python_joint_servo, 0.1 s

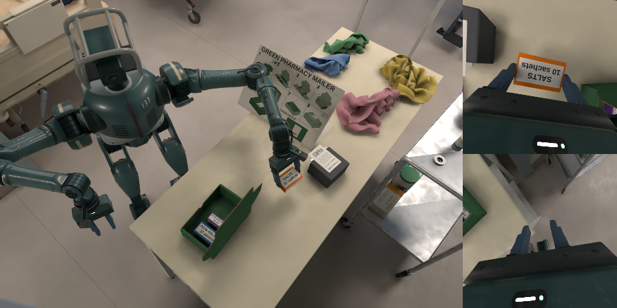R joints 138 53 -123 113 -77 76 56, 459 -244 175, 31 -1 -95, -4 -100 -1, 40. L joints 106 62 -101 83 85 -73 32, 578 417 117, 40 6 -91, 16 -99 1, 89. Torso joints 315. Base. Camera 994 -70 1248, -46 26 -85, 49 87 0
right.servo_j([2.408, 0.921, -2.153, 1.976, -1.348, 1.318, 0.978])
right.gripper.move(0.040)
left.servo_j([1.854, 1.080, -1.759, 1.454, 1.485, -1.281, 0.551])
left.gripper.move(0.089)
torso.move(0.315)
base.move(0.000, 0.000, 0.000)

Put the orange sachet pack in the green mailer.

right.servo_j([2.407, 0.922, -2.154, 1.979, -1.351, 1.316, 0.981])
left.servo_j([1.889, 1.143, -1.765, 1.676, 1.454, -1.357, 0.748])
left.gripper.move(0.086)
torso.move(0.316)
